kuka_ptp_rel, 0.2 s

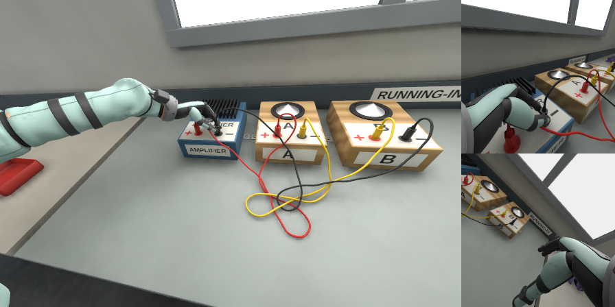R joints 22 107 48 111 144 -121 78, 430 -360 259, 0 0 -100, 100 0 0, 81, tips 13 -10 103, 18 89 104, 3 90 105. L joints 100 92 -79 102 141 -39 32, 603 225 90, -10 -70 -71, -99 14 0, 1, tips 15 -30 105, 14 -49 106, 5 -38 53. Torso joints 101. Base. Head 20 25. Camera 255 31 359, 66 31 -68, 32 -94 -11

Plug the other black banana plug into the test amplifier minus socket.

R: PTP_REL {A1 0.07, A2 -0.21, A3 0.19, A4 0.15, A5 0.17, A6 -0.37, A7 0.28}
L: PTP_REL {A1 0.49, A2 0.22, A3 0.18, A4 0.13, A5 -0.10, A6 -0.54, A7 0.77}
L: GRIP(0.0)
L: SET_middle({middle_x 1.1, middle_y 0.0, middle_z -0.1})
